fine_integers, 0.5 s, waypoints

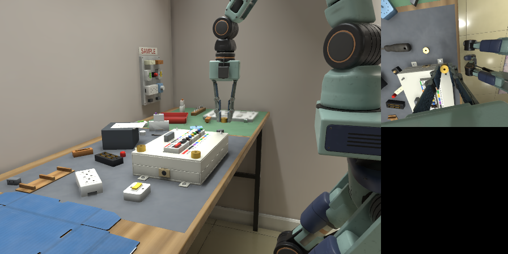R 381 -125 903, 0 1 -100, -99 -14 0, 23. Base. Camera 140 797 1093, 36 -90 -23, -93 -36 -2
38133,-12472,90273,-23683,20513,62,2301,0,0,0

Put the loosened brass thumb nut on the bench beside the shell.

38164,-15035,88701,-10376,29657,-25,1229,0,-5,0
